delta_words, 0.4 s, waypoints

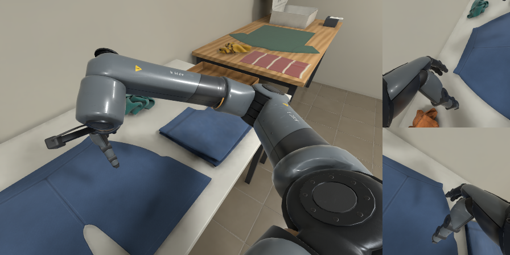R -223 376 334, 0 100 0, -57 0 82, 96, tips 17 -13 122, 29 106 123, 6 107 125, -18 107 121. L -578 339 74, 0 100 -1, 26 -1 -97, 83, tips 17 2 124, 28 -95 125, 6 -99 125, -17 -97 121. Base. Head -35 42. Camera 1319, 0 67 74, 100 0 0

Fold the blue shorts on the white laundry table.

R right 0 L left 12 down 18 away 41 cw 15 close 12t500494500i500506500m500508500r500508500 B500500500 E501500
